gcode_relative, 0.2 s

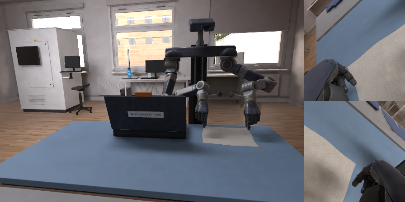R 495 16 66, -1 0 -100, 100 -7 -1, 24, tips 15 20 125, 15 73 125, 6 44 74, -10 40 66, -21 39 59. L 511 258 65, 0 0 -100, -100 7 0, 23, tips 15 -20 124, 15 -73 125, 6 -44 74, -10 -40 66, -21 -39 59. Base. Camera 1700 -75 470, -96 -18 -21, -18 98 -3

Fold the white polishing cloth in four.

T1 G91 G1 X2.3 Y6.6 Z-12.9 A0.0 B0.0 C0.0 S23.2
T2 G91 G1 X1.4 Y6.5 Z-14.0 A0.0 B0.0 C0.0 S23.5
